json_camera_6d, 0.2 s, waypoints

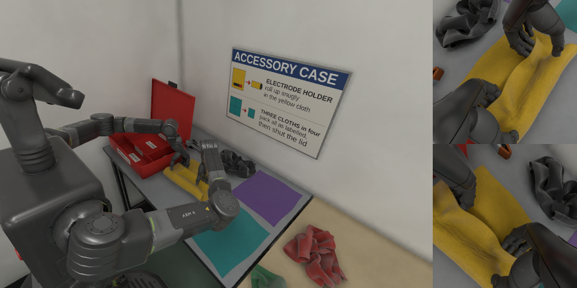R -76 178 1007, -36 91 19, 36 -5 93, 46, tips 15 17 124, 21 77 125, 4 77 125, -12 77 122, -27 80 109. L -198 128 1066, -36 91 18, -80 -21 -56, 45, tips 15 -17 124, 21 -77 125, 4 -77 125, -13 -78 122, -27 -80 109. Base. Camera 1559, 5 -83 -55
{"right": {"position": [-0.076, 0.178, 1.007], "rotation": [-0.859, -0.406, 0.312, 0.363, -0.053, 0.930], "gripper": 0.046, "thumb": [0.015, 0.017, 0.124], "index": [0.021, 0.077, 0.125], "middle": [0.004, 0.077, 0.125], "ring": [-0.012, 0.077, 0.122], "little": [-0.027, 0.080, 0.109]}, "left": {"position": [-0.198, 0.128, 1.066], "rotation": [0.478, 0.347, -0.807, -0.799, -0.208, -0.564], "gripper": 0.045, "thumb": [0.015, -0.017, 0.124], "index": [0.021, -0.077, 0.125], "middle": [0.004, -0.077, 0.125], "ring": [-0.013, -0.078, 0.122], "little": [-0.027, -0.080, 0.109]}, "base": [0.000, 0.000, 0.000]}

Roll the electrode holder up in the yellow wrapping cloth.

{"right": {"position": [-0.065, 0.175, 1.011], "rotation": [-0.861, -0.399, 0.315, 0.368, -0.060, 0.928], "gripper": 0.046, "thumb": [0.015, 0.016, 0.124], "index": [0.021, 0.078, 0.125], "middle": [0.004, 0.078, 0.125], "ring": [-0.012, 0.077, 0.121], "little": [-0.027, 0.079, 0.109]}, "left": {"position": [-0.194, 0.122, 1.074], "rotation": [0.479, 0.352, -0.804, -0.799, -0.205, -0.566], "gripper": 0.045, "thumb": [0.015, -0.016, 0.124], "index": [0.021, -0.078, 0.126], "middle": [0.004, -0.077, 0.125], "ring": [-0.013, -0.078, 0.122], "little": [-0.027, -0.079, 0.109]}, "base": [0.001, 0.000, 0.000]}
